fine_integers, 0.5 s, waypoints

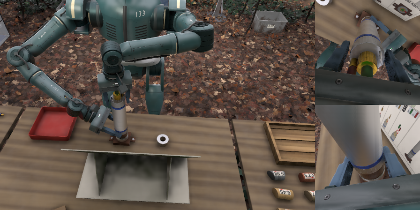R 450 5 835, 16 90 -40, 98 -18 0, 53. L 450 5 1009, -1 0 -100, 26 -97 -1, 64. Base. Camera 1048 154 1633, -69 0 -73, -4 100 4
44977,461,83537,-16614,-13880,-10899,5266,45016,515,100914,-31093,-4134,133,6412,0,0,0

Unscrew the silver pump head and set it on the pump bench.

44975,457,83538,-16605,-13900,-10923,2006,45008,481,100900,-31033,-4494,138,4359,-6,-4,1
